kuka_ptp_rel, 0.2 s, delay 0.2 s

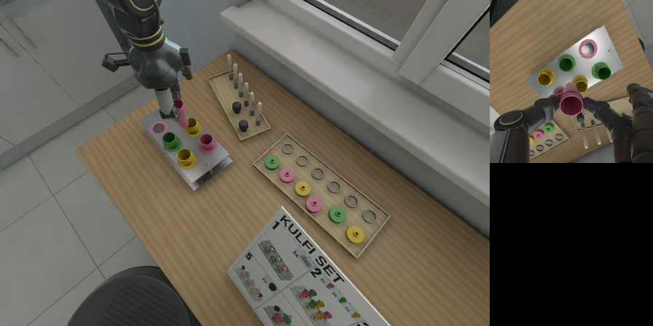R joints -7 38 -11 106 12 37 -42, 705 -19 212, 0 0 -100, 86 51 0, 33, tips 0 -29 176, 30 98 175, 0 27 178, -30 99 175. Torso joints 624. Base. Camera 422 -352 689, 39 20 -90, 43 -90 -2

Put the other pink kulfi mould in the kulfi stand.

PTP_REL {A1 -2.85, A2 0.32, A3 0.14, A4 0.14, A5 0.14, A6 -0.46, A7 2.83}
GRIP(17.7)
